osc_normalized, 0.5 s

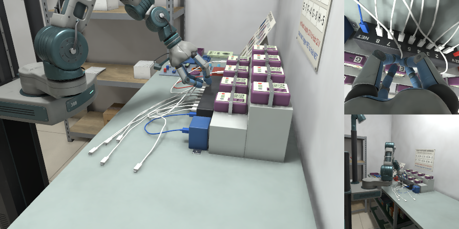R 557 205 915, 60 2 -80, 37 88 30, 22, tips 0 -16 154, 5 0 151, 0 25 158, -30 0 161. Base. Camera 743 -795 1276, -26 86 -44, 96 28 -1

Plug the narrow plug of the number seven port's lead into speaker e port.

[0.023, 0.002, -0.022, -0.032, 0.033, 0.026, 0.92, 0.000, 0.000, 0.000, 0.000, 0.000, 0.000, 0.000, 0.000, 0.000, 0.010, 0.000, -0.002, 0.000, 0.000, 0.000]
